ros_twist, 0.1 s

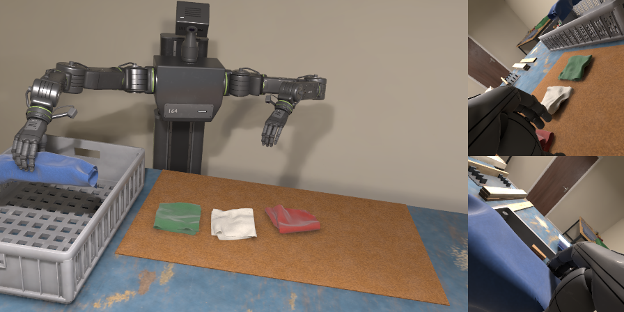R 695 -492 220, 19 -5 -98, 95 -25 19, 57, tips 16 -1 105, 17 69 106, 3 68 106, -10 68 102, -23 63 91. L 445 232 177, 13 -11 -99, -75 63 -17, 40, tips 13 -13 104, 18 -66 105, 3 -65 105, -11 -66 102, -23 -68 92. Base. Camera 1890 -299 807, -88 25 -41, 23 97 10

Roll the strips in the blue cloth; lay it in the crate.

right_twist: {linear: {x: 0.047, y: -0.020, z: -0.097}, angular: {x: -0.01, y: -0.09, z: 0.01}}
right_gripper: {position: 0.043}
right_thumb: {thumb_x: 0.000, thumb_y: 0.000, thumb_z: 0.000}
right_index: {index_x: 0.000, index_y: 0.000, index_z: 0.000}
right_middle: {middle_x: 0.000, middle_y: 0.000, middle_z: 0.000}
right_ring: {ring_x: 0.000, ring_y: 0.000, ring_z: 0.000}
right_little: {little_x: 0.000, little_y: 0.000, little_z: 0.000}
left_twist: {linear: {x: 0.000, y: 0.000, z: 0.000}, angular: {x: 0.00, y: 0.00, z: 0.00}}
left_gripper: {position: 0.040}
left_thumb: {thumb_x: 0.000, thumb_y: 0.000, thumb_z: 0.000}
left_index: {index_x: 0.000, index_y: 0.000, index_z: 0.000}
left_middle: {middle_x: 0.000, middle_y: 0.000, middle_z: 0.000}
left_ring: {ring_x: 0.000, ring_y: 0.000, ring_z: 0.000}
left_little: {little_x: 0.000, little_y: 0.000, little_z: 0.000}
cmd_vel: {linear: {x: 0.000, y: 0.000}, angular: {z: 0.00}}
